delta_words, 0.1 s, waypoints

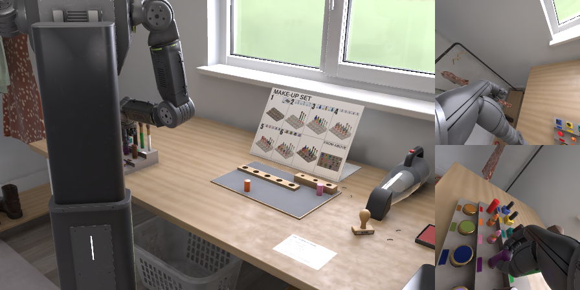R -369 663 1732, 0 100 2, -17 -2 99, 16, tips 13 25 105, 20 54 105, 5 53 105, -9 36 48, -18 35 43. L -488 160 1830, 0 100 0, 13 0 -99, 81, tips 13 10 103, 18 -89 104, 3 -90 105, -11 -90 102, -24 -88 86. Base. Camera 1511, 0 36 93, 100 0 0

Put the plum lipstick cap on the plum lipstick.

R right 0 tipaway 0 open 4t500498500i500503500m500502500r500500499l500500500 L left 1 up 1 tipaway 0 B500501500
